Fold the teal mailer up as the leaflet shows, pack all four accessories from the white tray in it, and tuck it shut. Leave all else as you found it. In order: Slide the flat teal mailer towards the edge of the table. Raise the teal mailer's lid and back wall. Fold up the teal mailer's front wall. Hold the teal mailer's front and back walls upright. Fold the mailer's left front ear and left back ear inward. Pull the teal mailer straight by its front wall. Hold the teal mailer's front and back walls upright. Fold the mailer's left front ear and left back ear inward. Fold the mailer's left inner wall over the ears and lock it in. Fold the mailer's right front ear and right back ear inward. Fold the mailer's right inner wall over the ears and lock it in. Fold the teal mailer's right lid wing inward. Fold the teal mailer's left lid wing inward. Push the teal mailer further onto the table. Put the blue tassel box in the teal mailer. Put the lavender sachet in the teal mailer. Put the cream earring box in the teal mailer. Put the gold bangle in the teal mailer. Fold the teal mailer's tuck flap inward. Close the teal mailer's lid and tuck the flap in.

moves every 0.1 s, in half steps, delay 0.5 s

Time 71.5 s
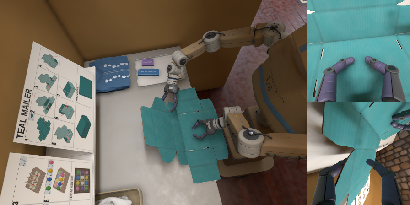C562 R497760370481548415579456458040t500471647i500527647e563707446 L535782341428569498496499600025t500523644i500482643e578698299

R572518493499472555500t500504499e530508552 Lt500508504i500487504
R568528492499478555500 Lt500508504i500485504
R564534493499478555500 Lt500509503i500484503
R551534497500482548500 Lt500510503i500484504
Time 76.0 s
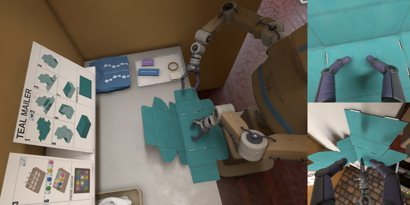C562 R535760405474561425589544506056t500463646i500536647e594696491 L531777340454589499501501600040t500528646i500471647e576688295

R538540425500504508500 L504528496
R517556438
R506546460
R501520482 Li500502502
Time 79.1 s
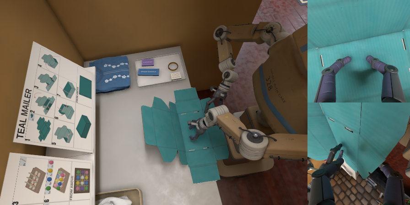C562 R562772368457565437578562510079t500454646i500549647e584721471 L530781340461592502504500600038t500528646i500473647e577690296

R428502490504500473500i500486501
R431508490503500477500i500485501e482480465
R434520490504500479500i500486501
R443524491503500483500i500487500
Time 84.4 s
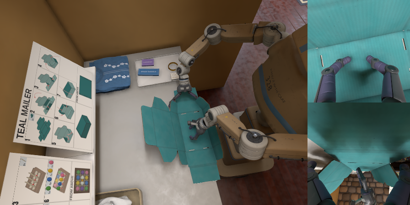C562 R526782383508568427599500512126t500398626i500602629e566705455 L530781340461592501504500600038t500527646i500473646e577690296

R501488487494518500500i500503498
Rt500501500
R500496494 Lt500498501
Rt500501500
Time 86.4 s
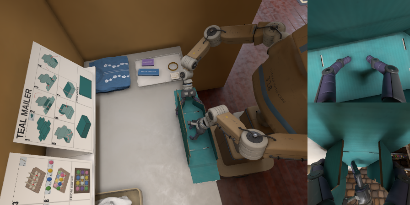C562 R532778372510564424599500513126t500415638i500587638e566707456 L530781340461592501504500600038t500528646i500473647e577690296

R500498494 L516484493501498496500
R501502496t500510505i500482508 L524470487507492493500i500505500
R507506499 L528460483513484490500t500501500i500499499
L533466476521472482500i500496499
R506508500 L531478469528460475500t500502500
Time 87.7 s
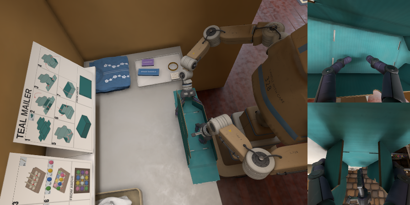C562 R531778372509564424599501513126t500415639i500586639e567707456 L539773333479597514470480593037t500527646i500474647e577688276

L507524391552428453500
L509536395550432456500
L507526431531456472500
L504508473513484490500
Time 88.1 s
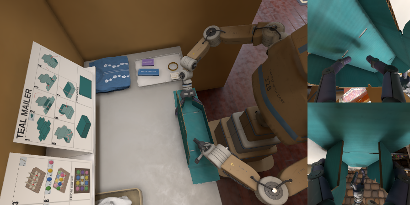C562 R531778372509564424599501513126t500415639i500587638e567707456 L542772316497589545418472550038t500528646i500473647e587696254

L501498501
Rt500511505i500483507
hold
hold
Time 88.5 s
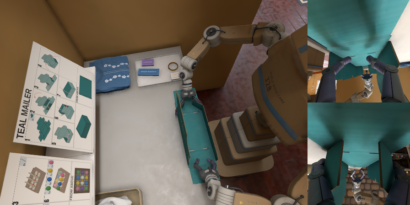C562 R531778372509564424599501513126t500415639i500587638e567707456 L542776295492568573400495495038t500528646i500473647e600706240

L504498504
Rt500512506i500481508 L504498507
hold
hold
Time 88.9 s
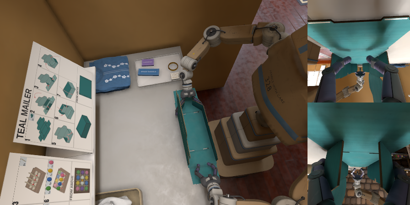C562 R531778372509564424599501513126t500415639i500587638e567707456 L542777291490564576401500487038t500528646i500473647e601708240

hold
Lt500502500i500498500
Lt500518502i500482502
Lt500545498i500455498
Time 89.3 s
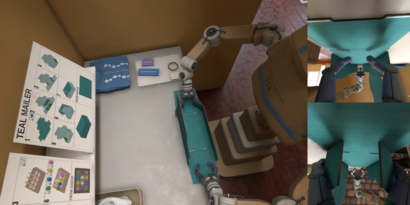C562 R531778372509564424599501513126t500415639i500586638e567707456 L543777292490564576401500487038t500528646i500473647e601708240

Lt500562485i500440489
Lt500553480i500445482
Lt500531482i500463481
Lt500513491
Lt500505495i500492494
Lt500504496
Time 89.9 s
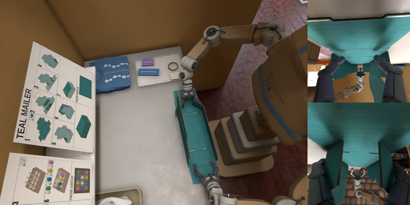C562 R531778372509564424599501513126t500415639i500586638e567707456 L543777292490564576401500487074t500547649i500456649e601708240

Lt500501498
L499498518t500492506i500512507
L491496562500498500500t500489509i500514509
L489494582t500489509i500513508
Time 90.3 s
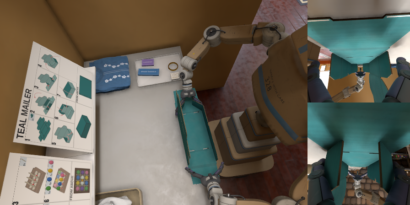C562 R531778372509564424599501513126t500415639i500586638e567707456 L543777292490564576401500487126t500599630i500400630e601708240

L494490551t500488509i500511508
Rt500511505i500482508 L500488511t500497502i500505503
L503486497
L503486497t500494503i500509504
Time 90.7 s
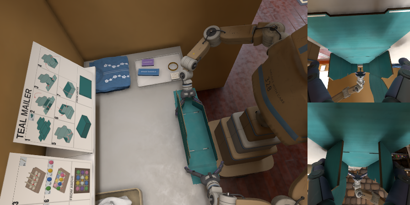C562 R531778372509564424599501513126t500415639i500586638e567707456 L542778295490564576401500487126t500596631i500403632e601708240

L503488497
Rt500512505i500480508 L503488497t500493504
L503490497i500503502
L503494497t500498501i500502501
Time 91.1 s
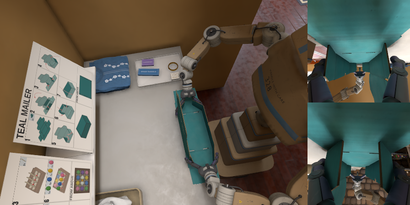C562 R531778372509564424599501513126t500415639i500586638e567707456 L540776303489564576401500486126t500586639i500414639e600710242

L503496500t500498501i500502501
Lt500498502i500503502
L503498503t500497502i500504502
L503498506t500497502i500505503
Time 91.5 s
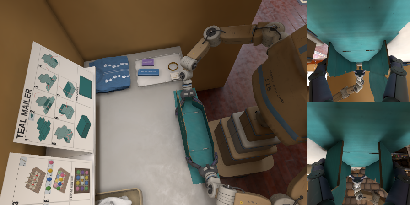C562 R531778372509564424599501513126t500415639i500586638e567707456 L540774303489564576401500487126t500580642i500421643e600709242

Lt500496502i500505503
Lt500491504i500510505
hold
Lt500493503i500510504
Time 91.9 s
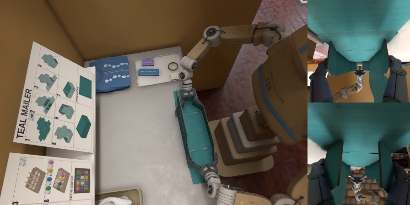C562 R532778372509564424599501513126t500415638i500586638e567707456 L540774302489564576401500487126t500579643i500422644e600709241

Lt500494502i500510503
Lt500493502i500511503
Lt500492502i500511503
Lt500492502i500512503
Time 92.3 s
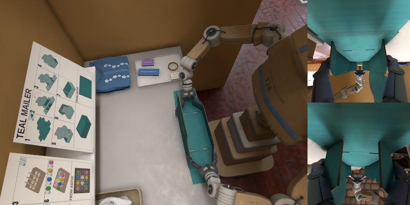C562 R532778372509564424599501513126t500415638i500586638e566707456 L541774303490564576401500487126t500573646i500427647e600709241

Lt500492501i500512502
Lt500493501i500511502
Lt500493500i500510501
Li500507500
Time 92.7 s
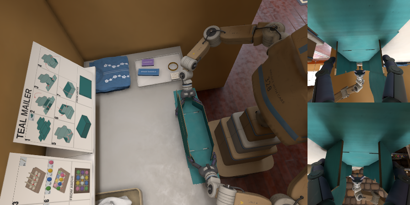C562 R532778372509564424599501513126t500415638i500586638e566707456 L541774303490564576401500487119t500569648i500433649e600709241

Lt500499499i500501499
L501496504t500499499i500502499
Lt500497500i500504500
Lt500496500i500505500
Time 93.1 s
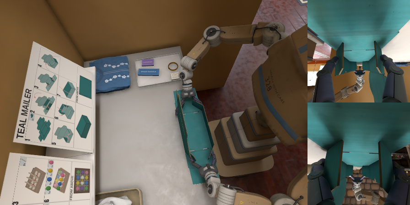C562 R532778372509564424599501513126t500415638i500586638e566707456 L541774303490564576401500487108t500563649i500439650e600709241

L501496501t500495500i500506500
hold
Li500506500
L501498513t500495500i500507500
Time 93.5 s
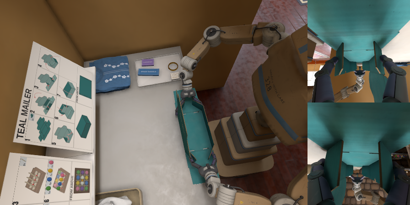C562 R532778372510564424599501513126t500415638i500586638e566707456 L541774303490564576401500487107t500563647i500439649e600709242

L499498527
L497496548i500507501
L494496568t500496500i500507501
L496498558t500495500i500507501
L499496535t500494501i500509501
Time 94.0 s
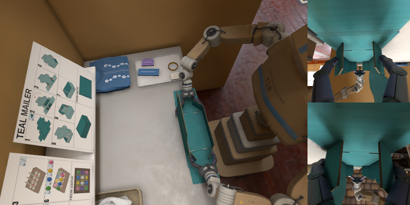C562 R532778372510564424599501513126t500415638i500586638e566707456 L540774303490564576401500487105t500561647i500439648e600709242

Rt500514507i500477510 Lt500492501i500512501
Lt500491501i500514501
Ri500476510 L503496517t500490501i500516501
Rt500520509i500467512 L507482484t500488501i500517501
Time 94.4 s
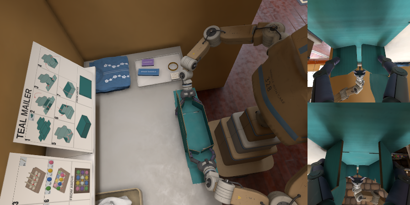C562 R531779372509565424599500513126t500414638i500587638e567707456 L539774310490565576401500486098t500557646i500443647e598711244

Rt500521509i500466512 L513462436t500487501i500519501
L511462429t500489500i500517500
L509482463t500489498i500515498
L516492470494504508500t500506499i500498499
